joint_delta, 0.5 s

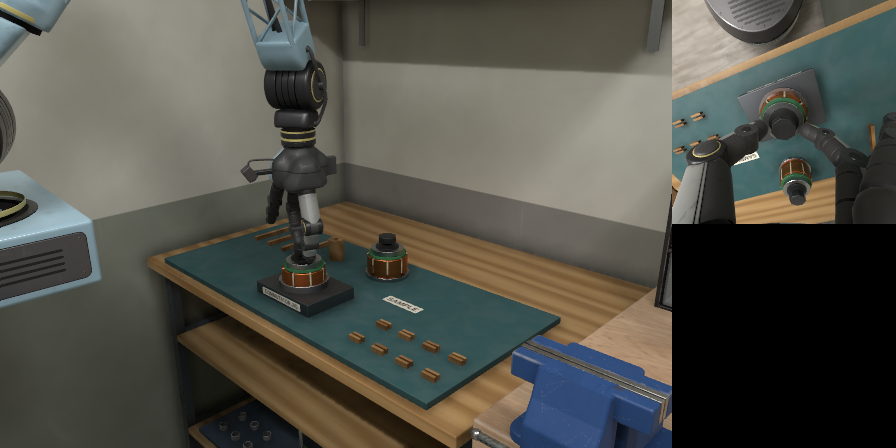R joints 19 32 24 127 -29 26 -41, 566 16 119, 0 0 -100, 34 94 0, 43, tips 0 -34 176, 30 124 157, 0 32 178, -30 125 157. Torso joints 588. Camera -25 -826 497, 59 74 -32, 78 -63 -3

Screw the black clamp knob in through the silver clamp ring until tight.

R628544653499347555021501t500499500i500500500m500501500r500500500
